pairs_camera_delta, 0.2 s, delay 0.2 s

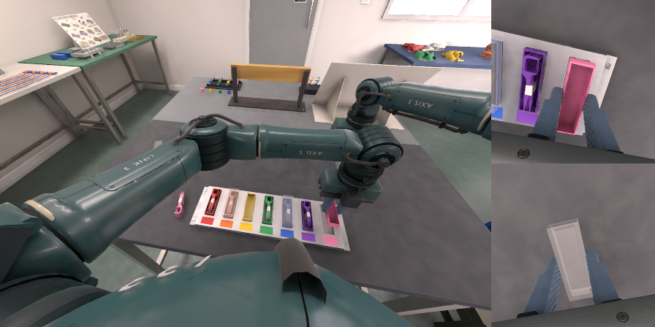R 311 -29 573, 0 70 71, 99 11 -11, 30. L 225 116 457, 0 69 72, 99 12 -12, 25. Base. Head 13 46. Camera 469, 0 -70 -72

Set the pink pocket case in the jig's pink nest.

R: position x=+0 y=+0 z=+0 grip=-9 | L: position x=+0 y=+2 z=+2 rotation rx=+0.0 ry=+0.2 rz=+0.0 grip=-6 | base forward=+0 left=+0 turn_left=+0.0
